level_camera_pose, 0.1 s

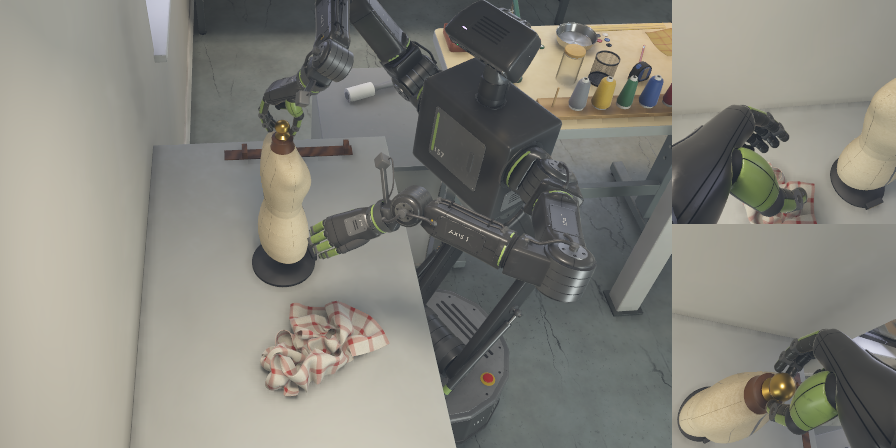R -68 1050 1209, 1 100 0, -92 1 38, 32, tips 14 23 124, 24 71 125, 6 69 125, -10 41 59, -22 40 54. L 44 1155 1008, -20 85 48, 93 1 37, 59, tips 15 -9 124, 21 -84 126, 4 -84 126, -13 -84 121, -28 -86 109. Base. Camera 1509, 3 75 67, 100 -4 0
R483763552501600500408501538032t500500500i500500500m500500500r500500500l500500500 L511789502480585548593501537059t500500500i500500500m500500500r500500500l500500500 B500500500

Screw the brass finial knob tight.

R483762553501600500400501491039t501498500i500502500m500505500r500500504l500500501 L511789502480585548593501537060r500501500
